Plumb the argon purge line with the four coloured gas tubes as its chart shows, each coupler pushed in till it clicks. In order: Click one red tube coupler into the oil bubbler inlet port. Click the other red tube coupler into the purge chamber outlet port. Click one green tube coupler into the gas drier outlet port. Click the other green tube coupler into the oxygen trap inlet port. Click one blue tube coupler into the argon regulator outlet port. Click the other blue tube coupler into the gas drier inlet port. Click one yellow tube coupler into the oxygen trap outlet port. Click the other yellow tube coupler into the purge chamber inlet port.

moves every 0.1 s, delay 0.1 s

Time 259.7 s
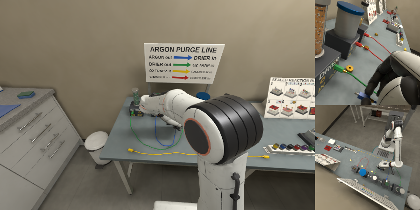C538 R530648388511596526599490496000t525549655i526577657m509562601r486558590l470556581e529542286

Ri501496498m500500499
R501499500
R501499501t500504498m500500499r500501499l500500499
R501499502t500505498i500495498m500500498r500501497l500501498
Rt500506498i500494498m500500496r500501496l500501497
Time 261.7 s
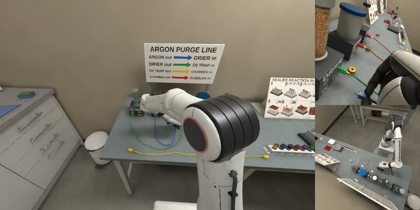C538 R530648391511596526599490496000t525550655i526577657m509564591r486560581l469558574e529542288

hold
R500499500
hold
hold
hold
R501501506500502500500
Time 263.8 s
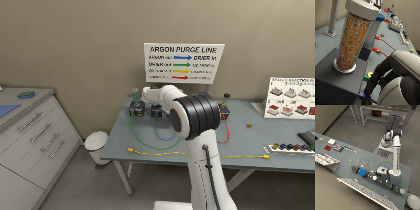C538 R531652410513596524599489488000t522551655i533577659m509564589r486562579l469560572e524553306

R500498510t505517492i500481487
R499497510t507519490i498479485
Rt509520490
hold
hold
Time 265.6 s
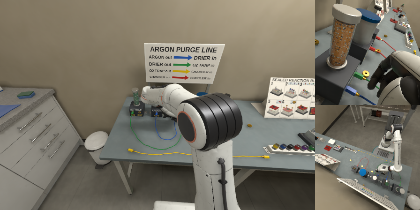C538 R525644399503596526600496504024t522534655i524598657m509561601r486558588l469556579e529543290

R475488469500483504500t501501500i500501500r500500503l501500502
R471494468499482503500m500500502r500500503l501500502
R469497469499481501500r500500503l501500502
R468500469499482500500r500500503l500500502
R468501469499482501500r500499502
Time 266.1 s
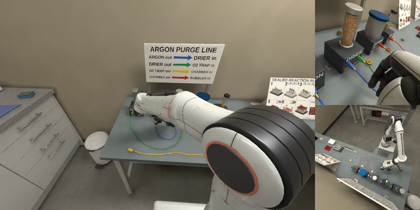C538 R509641383491596525593499537024t524535655i524599657m509562605r486558593l469557583e535537270

R468501469499482501500l501499501
R468500469500481501500l501499501
R468500470500481501500
R468501469499482501500
R468501470499482501500
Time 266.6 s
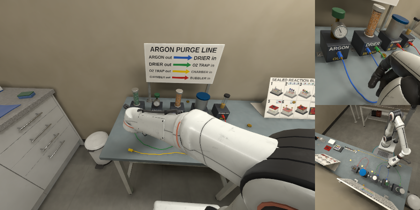C538 R489642364483596520573498569024t524535655i524599657m509562605r486557594l470556584e542536258

R467501470499481501500
R467500470499481501500
R467501470499481501500
R470505472499481501500
R472510474499482501500
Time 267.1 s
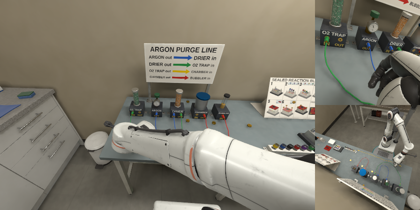C538 R473643349478597514548498588024t524535655i524599657m509562605r486557594l470556584e548536253

R477513478499485501500
R482515483499488501500
R489515488499491501500
R493511493499493501500
R497506497
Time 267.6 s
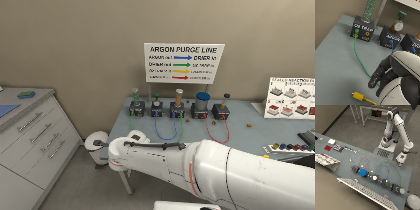C538 R463651340476597509528498596024t524535655i524599657m509562605r486557594l470556584e548536254

hold
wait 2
R501499500
hold
hold
R502499501
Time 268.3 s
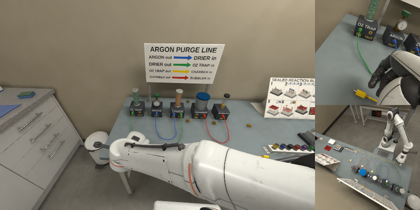C538 R463651340475597508528499596024t524535655i524599657m509562605r486557594l470556584e548536254

hold
hold
hold
R501504505500499500500t501506500i501495500
R501509510500497500500
R501513513500497500500i500495500
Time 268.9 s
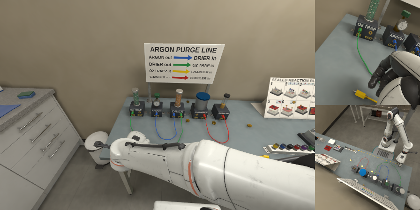C538 R463652341475597508526499596020t524538655i524596657m509562605r486557594l470556584e546536255

R501514512500498501500i500495500
R501514508t500501500i500495500
R501512504501499500500t500502500i501495500
R501510501t500503500i501495500
R501506500t500503500i501494500
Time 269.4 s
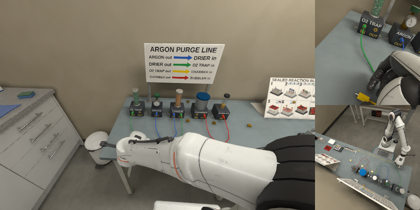C538 R463660346475597506523499597012t525542655i525589657m509562605r486557594l470556584e541536259

R501503500t500503500i500494500
Rt500504500i500494500
Rt500504500i501494500
Rt500504500i501494500
Rt500504500i501494500
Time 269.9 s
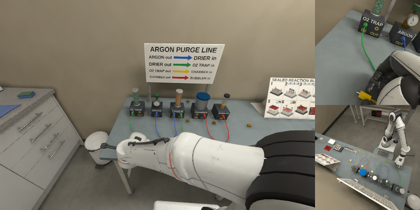C538 R463661346475597507523499597001t525548655i526579658m509562605r486557594l470556584e540536259

Rt500502499i500496498
Rt500503498i500496497m500500498r500500498l500500498
Rt501505498i501494497m500500497r500500497
Ri501496498m500500497r500501497l500501498
Rt501506498i501495498m500500497r500501497l501501498
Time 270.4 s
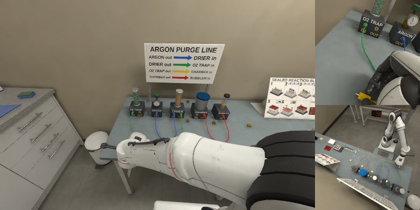C538 R463661346475597507523499597000t525549655i527577657m509562603r486557591l470556582e540536259

hold
hold
R501496500t501507497i501494497m500500498r500500498l500500498
R501491500500501500500
R501485503500505500500t500509496i501492496m500500498r500501498
R501482505499508501500
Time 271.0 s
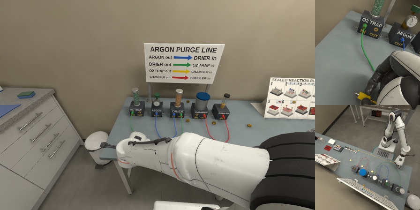C538 R463658346475597508526499597000t525549655i526577657m509562599r486558588l470557579e542536258

R501481508499511501500
R501484510499514500500t501510496i502490495m500500498r499500498l500500499
R501488513498516500500
R501491516498518501500t501512495i502489494l500501498
R501493519498518501500
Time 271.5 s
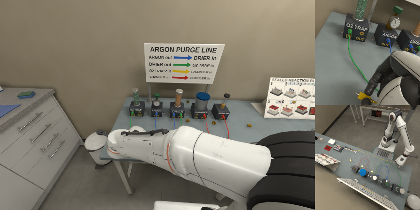C538 R464650352476596511548502588000t525549655i526577657m509562597r486558586l469557578e538536261

R501495519498518501500t501513494i502488493m500501498r500501499
R502496520499517501500
R502497520499517501500
R502497520499518501500t501514493i503487492m500500499r500501498l501500499
R501497520499518501500
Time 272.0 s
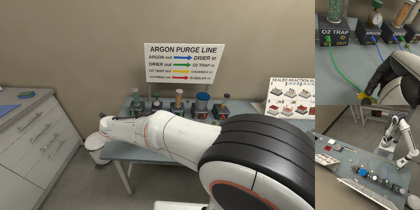C538 R464648363478596516574506567000t525549655i526577657m509563595r486559585l469558577e527538270

R501497520499517501500t501516493i503486492m500500499l501500499
R501497520499517502500
R501497520499518502500t501516492i502484491m500500498r500500499l500501499
R502498520500518502500
R502499521500517502500t502517491i503483489r500501498l500500499
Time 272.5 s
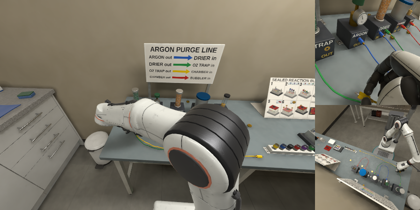C538 R465647375482596521593510535000t524550655i526577658m509563592r486559583l469559575e517543281

R501499522500517502500
R501500522500517502500t502518490i503482488m500501499l501500499
R501501521500516502500
R502502519500514502500t502519490i502481488m500501498r499501499l500501499
R502502516500511502500
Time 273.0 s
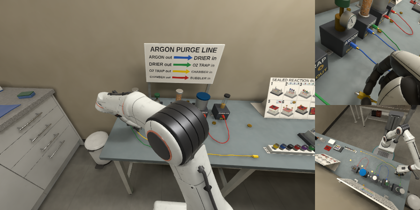C538 R465647387485596525599514505000t525550655i528577657m509564591r486561581l469559574e509550293

R501502511501508502500t503520489r500501498
R501501508501505502500
R501500503501503501500
Rt503519490i504482488m500500499l501500499
Rt502514493i503486492m500500498r499501498l500501498
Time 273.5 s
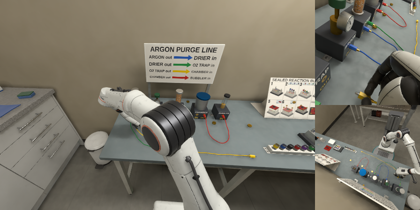C538 R465648391486595527599516496000t524550655i526577657m509564590r486561580l469559573e507553296

Rt501510495i502490494m500501498
Rt501509495m500500499
Rl501499500
Ri502490495m500500501r500500501l501499501
hold
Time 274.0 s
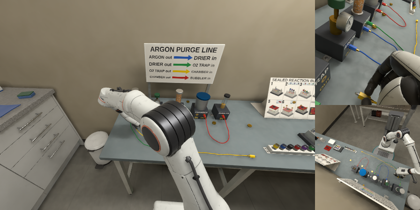C538 R465648391486595527599516496000t524550655i526577657m509564588r485562578l468560571e508553296

hold
R501500507499501500500
R501502517499502500500
R502505525499503500500t502511495i502490494
R503505527499504500500t502513494i503488493
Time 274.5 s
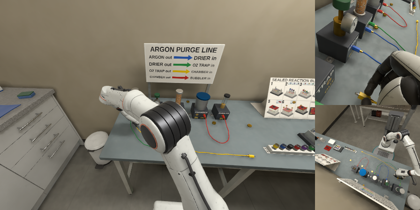C538 R466650399487596526599515492000t525550655i526577658m509565589r485562579l468559572e505558302

R503504526499504501500t502515493i503486492
R503503523t502517492i503484490
R502501517t502519491i502482489
R501499512501500500500t503521489i504481487
R501499508t503519490i504482489
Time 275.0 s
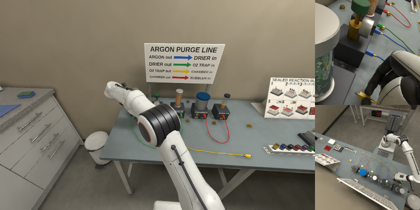C538 R466651409488596525598515489000t525550655i526577658m509565589r486562579l468559572e502566310

R501499506t502515493i503486492m500500499r500500499l501500499
R501498505t501510495i502490494
R501497506
R501498506
R501498506t502512494i502488493m500500501l500500501
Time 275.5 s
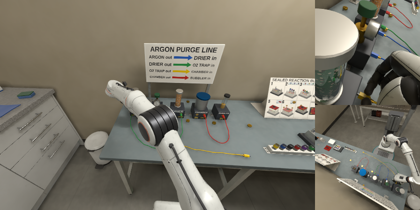C538 R466651412488596525598516489000t524550655i527577658m509565588r486561578l469559571e502569312

R502498507t502514493i502486492r500500501
R502498509t503516492i503484490l501500501
R502498510t504517491i504483489
R502499510t505519491i504481488
Rt505520490i505479487
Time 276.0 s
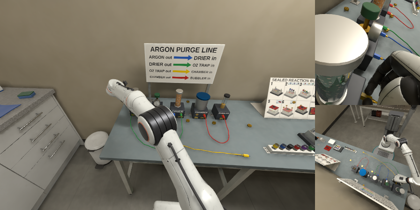C538 R466651415488596525598516489000t522551654i526578658m509565589r486561579l469559572e501571314

hold
R501498505
hold
R501498505500500500500t504515493i503484490
R501498503t501505498i501494497
R501498500t500499500i499500500
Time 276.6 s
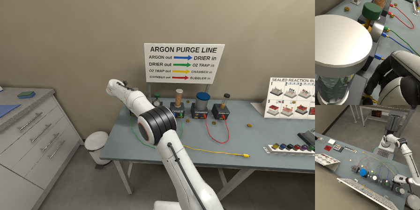C538 R467651415488596526598516489000t521551654i527578658m509565589r486561579l469559572e501571314

Rt501498500i499501500
R500499498t501497500i499502500
R500498493t500497500i499502499
R501495487500501500500t500495500i498507499m500499502r500499502l500499502
R503490480500504498500t501490501i498514498m500498509r500500505l500500504
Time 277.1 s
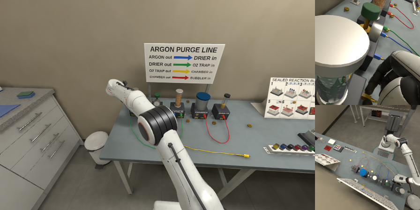C538 R466650412488596526598516488005t521547654i525582658m509564589r486561580l469559573e502569312

R505485476500507495500t501486502i498516499m500497510r500499506l501497507
R508482474499510493500t501489500m500498510r500499504l501499504
R514482475499514491500t501496499m499500507r500496506l501498506
R524484475498516492500m499501505r500497505l501498504
R535488475498517493500r500498505l501498504
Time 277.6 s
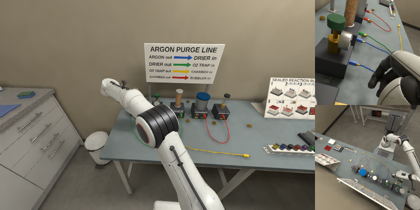C538 R474642399504596526595505469025t523534655i524598657m509562604r486557590l469556582e502565308

R546493477498516496500m500500502r500500503l501500502
R552498478498514498500r500500503
R554499480499513499500l500500501
R554499480499513499500
R554500479499514499500
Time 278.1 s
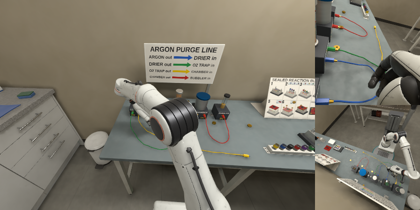C538 R500641389513596523584502446024t523534655i524598657m509562605r486557594l470555585e514554303

R554500479499514499500
R554500480499514499500
R553500480498513499500
R554500480498513499500
R554500480499513499500
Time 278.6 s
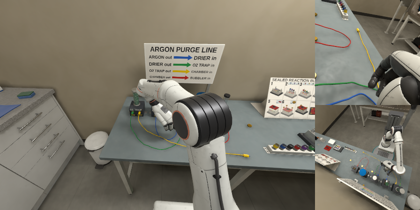C538 R532641377518597518567501426024t523534655i524598657m509562605r486557594l469555585e527546296

R554500480499514499500
R554500480499514499500
R554500481499513499500
R553500480499513499500
R553500480500513499500
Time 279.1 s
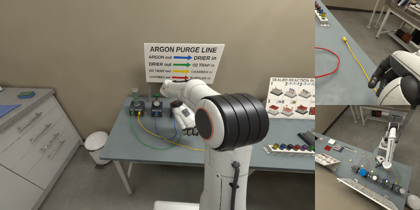C538 R557642368521597514550501413024t523534655i524598657m509562605r486557594l469555585e537543291

R554500480500513499500
R554500481499513499500
R554500481499513499500
R554501480499513499500
R554500480500513499500
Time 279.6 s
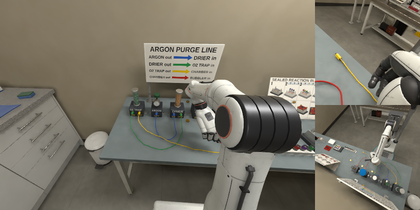C538 R586642358524597508528501404024t523534655i524598657m509562605r486557594l469555585e546542289

R553500481500513499500
R554501481499513499500
R551505481499514499500
R548509482500515499500
R537515485500514499500
